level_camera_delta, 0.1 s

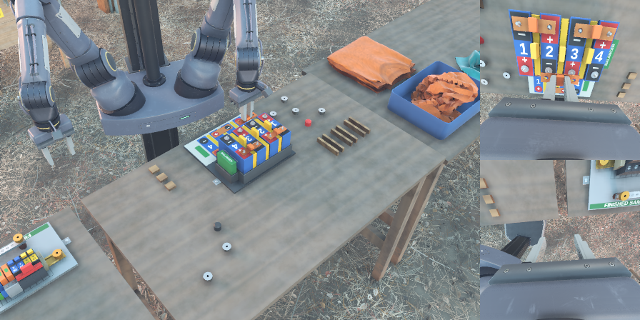R -532 997 976, 1 100 -1, -76 0 -65, 57. L 23 1037 1206, 0 100 0, -76 0 -65, 15. Base. Camera 1213, 0 72 69, 100 0 0

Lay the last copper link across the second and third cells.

R500500500 L500504500500500500485 B500500500
